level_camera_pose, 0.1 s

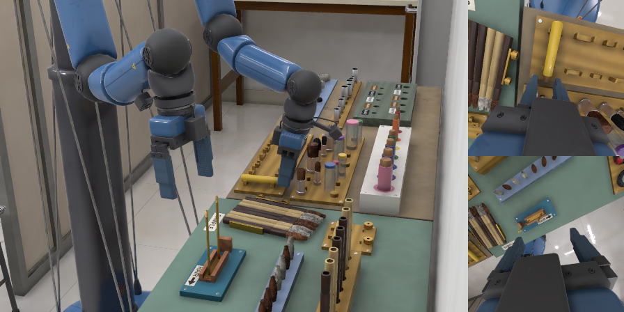R -92 505 1087, 10 99 -7, -56 0 -83, 94. L 104 676 1460, -17 98 5, 28 0 96, 33. Base. Camera 704, -1 39 92, 100 2 0
R477626522510599493444500417094 L526669615483598505528500596033 B500500500

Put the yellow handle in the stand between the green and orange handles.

L526670615483598505528500596000
